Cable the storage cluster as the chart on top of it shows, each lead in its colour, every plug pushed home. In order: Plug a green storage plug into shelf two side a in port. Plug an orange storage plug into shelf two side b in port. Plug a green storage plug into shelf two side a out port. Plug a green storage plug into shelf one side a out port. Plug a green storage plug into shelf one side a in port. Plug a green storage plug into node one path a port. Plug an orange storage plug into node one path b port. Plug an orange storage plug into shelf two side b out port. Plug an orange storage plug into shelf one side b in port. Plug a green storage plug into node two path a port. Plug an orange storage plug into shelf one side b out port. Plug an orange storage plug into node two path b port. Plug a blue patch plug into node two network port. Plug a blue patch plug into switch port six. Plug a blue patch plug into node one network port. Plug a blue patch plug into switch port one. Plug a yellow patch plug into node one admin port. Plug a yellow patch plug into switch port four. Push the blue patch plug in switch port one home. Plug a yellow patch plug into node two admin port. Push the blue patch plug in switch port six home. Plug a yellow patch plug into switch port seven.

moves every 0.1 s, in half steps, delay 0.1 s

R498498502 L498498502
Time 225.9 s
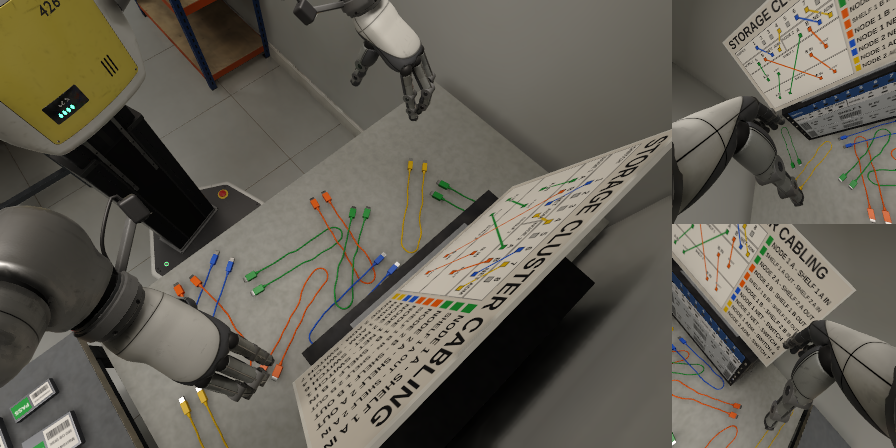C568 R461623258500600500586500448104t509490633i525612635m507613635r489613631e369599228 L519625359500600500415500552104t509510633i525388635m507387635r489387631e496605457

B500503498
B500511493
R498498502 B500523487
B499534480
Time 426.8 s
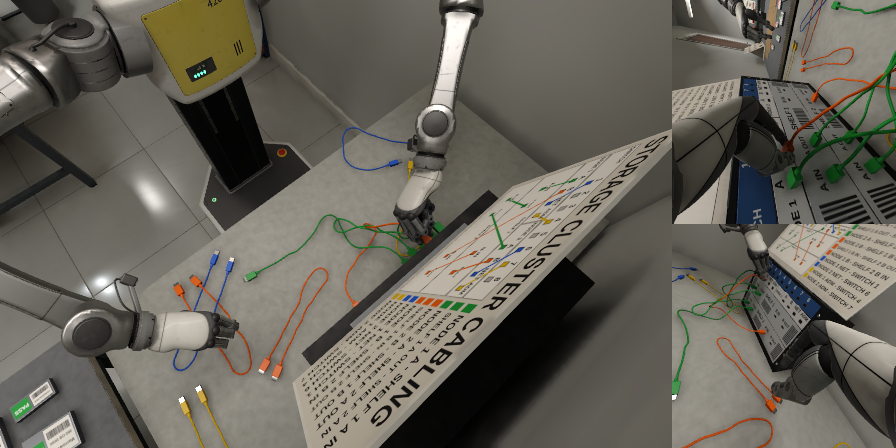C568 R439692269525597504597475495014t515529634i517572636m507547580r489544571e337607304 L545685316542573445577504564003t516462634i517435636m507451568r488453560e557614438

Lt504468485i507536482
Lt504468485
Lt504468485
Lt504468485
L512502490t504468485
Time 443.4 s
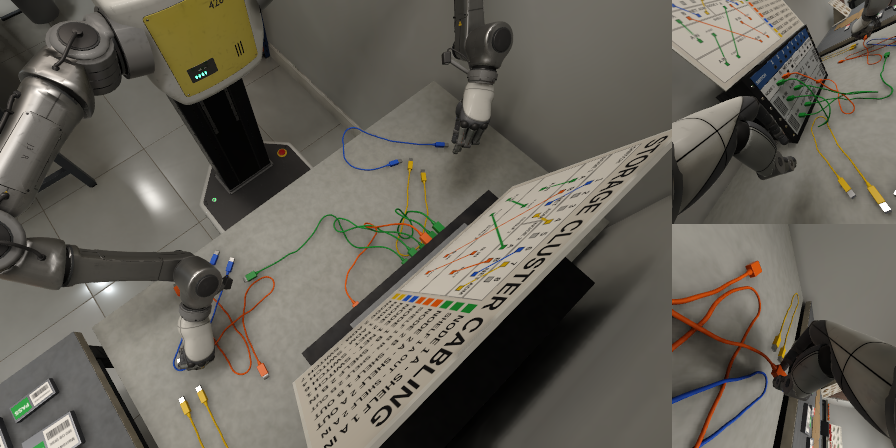C568 R409728255440574471544500410004t516537634i517565635m507549567r489546560e362627294 L573692381493597476511525596011t515469634i516430635m507453580r489457571e556604486

R500538500t503533484
R502530502t503533485
R500516502t503533485
Rt503532485
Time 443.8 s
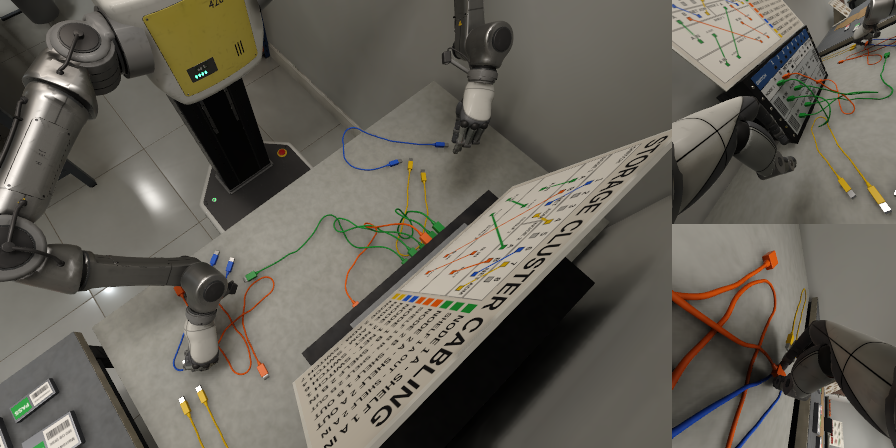C568 R409736254439574471542500409003t516538634i518565635m507549567r489546560e365634293 L573692381493597476511525596011t515469634i516430635m507453580r489457571e556604486

Rt503532485
Rt503532485
R496504500t502524491i503476490
Rt501507498i501493498
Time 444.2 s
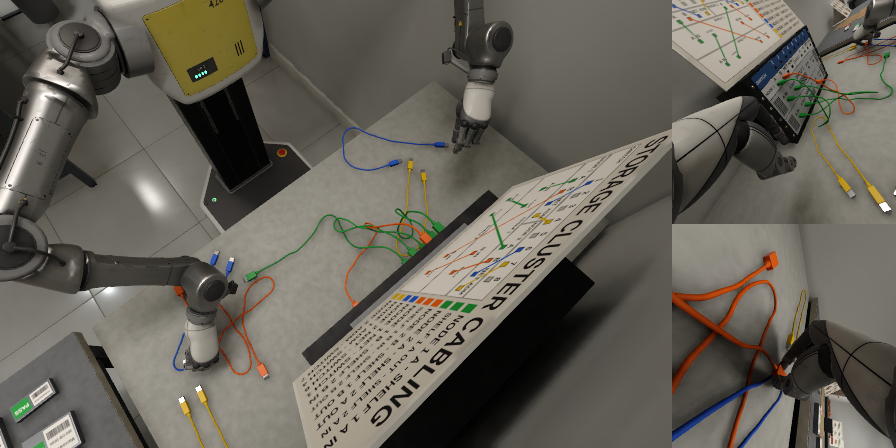C568 R409736254440574471543499410004t516538634i517565635m507549567r489546560e365634293 L573692381493597476511525596011t515469634i516430635m507453580r489457571e556604486

R498504502t500499500i501500500
Ri501500500
Rt500499500i501500500
Rt500499500
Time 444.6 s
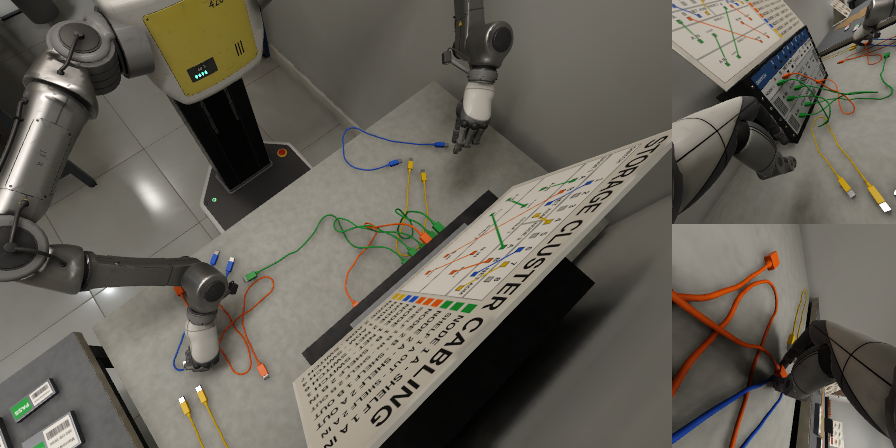C568 R409736254440574471543500410006t516536634i517568636m507549567r489546560e365634293 L573692381493597476511525596011t515469634i516430635m507453580r489457571e556604486

Rt499497500i500502500
Rt499492500i500505500m500500502r500499504
Rt499493500i499507499m500498508r500499506
Rt499496500i499507499m500499505r500499506
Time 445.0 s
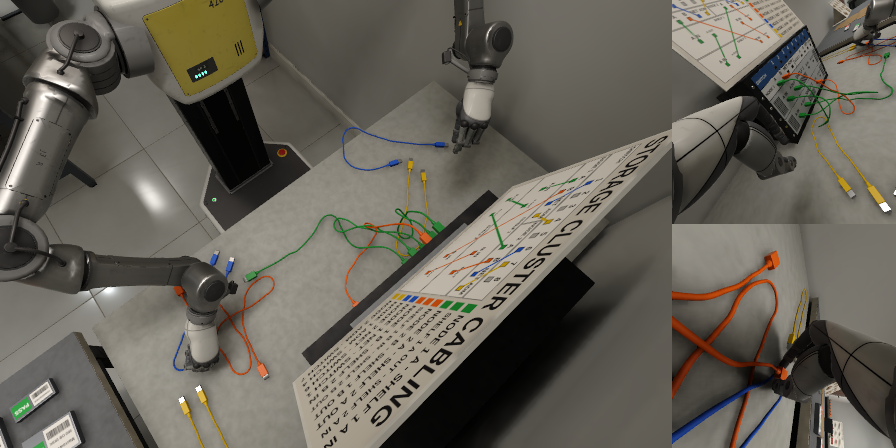C568 R409736255439574471543500410012t515531634i517569635m507549568r489546562e365634293 L573692381493597476511525596011t515469634i516430635m507453580r489457571e556604486

R500496502i499507500m500499508r500499506
R508480506t500501500i499504500m500500506r500499505
R518462510i499500501r500499504
R526450514i500496500e514470498
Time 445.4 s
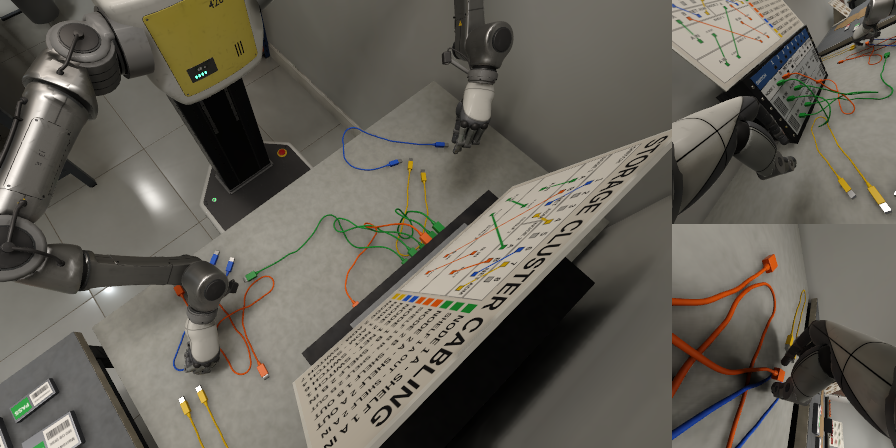C568 R410734255440574471543500410017t515529634i516577635m507547578r489544569e365633293 L573692381493597476511525596011t515469634i516430635m507453580r489457571e556604486

R524448514498500502500m500500502r500499501e518468498
R512456508496500506500i500496500
R498470502496500508500
R494484498
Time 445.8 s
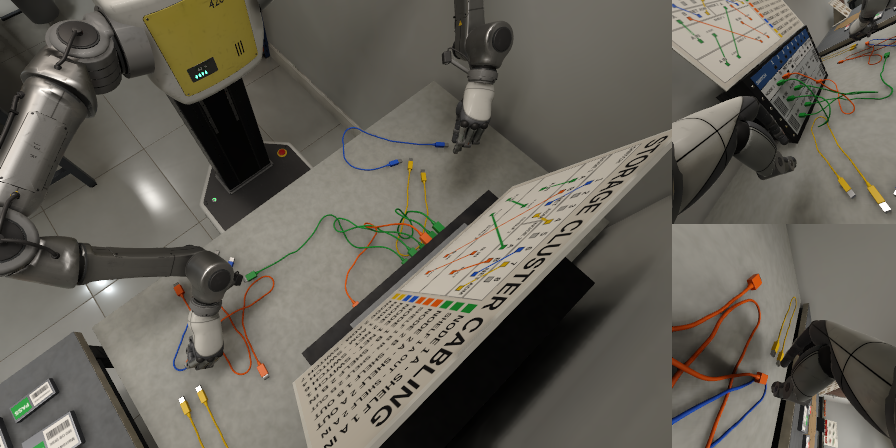C568 R414724257438572470543499410015t515529634i516573635m507547580r489543571e367627293 L574692381493597476511525596011t515469634i516430635m507453580r489457571e556604486

hold
hold
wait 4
R500500502
hold
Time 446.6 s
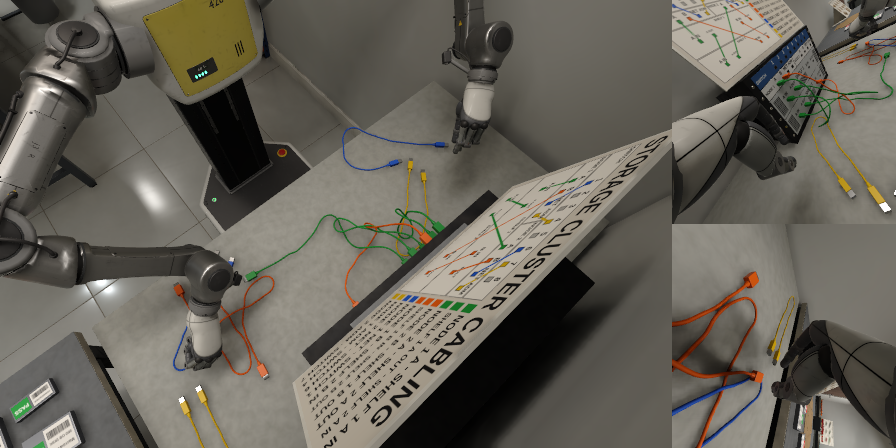C568 R413723257437571469543499410014t515529634i516572635m507547580r489543571e367627293 L573692381493597476511525596011t515469634i516430635m507453580r489457571e556604486

R498498502
hold
R496500500500498500500
R492510500500488500500
R486520498500478500500
